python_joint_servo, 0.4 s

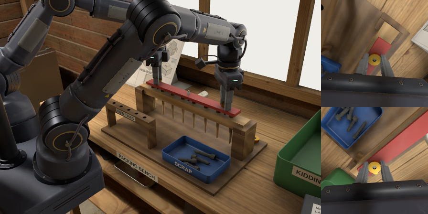R joints 24 32 16 76 -30 71 -145, 523 -377 1013, 0 0 -100, 59 81 1, 27. L joints -44 57 -21 62 1 73 148, 523 -77 1015, 0 0 -100, 89 46 0, 27. Torso joints 541. Base. Camera -239 -841 1492, 62 62 -48, 69 -72 -4
right.servo_j([0.418, 0.559, 0.277, 1.324, -0.515, 1.243, -2.539])
right.gripper.move(0.027)
left.servo_j([-0.774, 1.002, -0.369, 1.085, 0.012, 1.269, 2.584])
left.gripper.move(0.027)
torso.move(0.541)
base.move(0.000, 0.000, 0.000)

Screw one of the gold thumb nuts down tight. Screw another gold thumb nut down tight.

right.servo_j([0.302, 0.548, 0.093, 1.324, -0.417, 1.213, -1.651])
right.gripper.move(0.017)
left.servo_j([-0.677, 0.973, -0.170, 1.098, -0.159, 1.263, 1.730])
left.gripper.move(0.017)
